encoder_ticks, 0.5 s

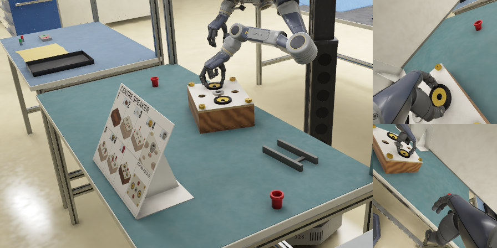R joints 81 57 -103 131 50 -66 12, 352 -147 999, -1 0 -100, 78 63 0, 50, tips 14 14 124, 23 79 125, 6 80 125, -10 40 66, -22 39 59. L joints 92 56 -118 126 16 -68 57, 382 252 941, 0 1 -100, -99 -15 -1, 53, tips 16 -14 124, 23 -81 126, 6 -83 125, -10 -41 57, -22 -41 52. Torso joints 671. Base. Camera 356 2092 1630, 8 -90 -43, -100 -5 -8
2968,2701,873,3540,2613,1298,2188,50,14,14,124,23,79,125,6,80,125,-10,40,66,-22,39,59,3093,2684,703,3481,2232,1270,2695,53,16,-14,124,23,-81,126,6,-83,125,-10,-41,57,-22,-41,52,671,0,0,2048

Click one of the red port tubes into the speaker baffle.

2686,2675,1026,3312,2548,1280,2296,50,14,14,124,23,79,125,6,80,125,-10,40,66,-22,39,59,3077,2697,748,3507,2272,1232,2687,60,15,-9,124,23,-85,125,6,-84,125,-10,-41,63,-21,-39,60,671,0,0,2048
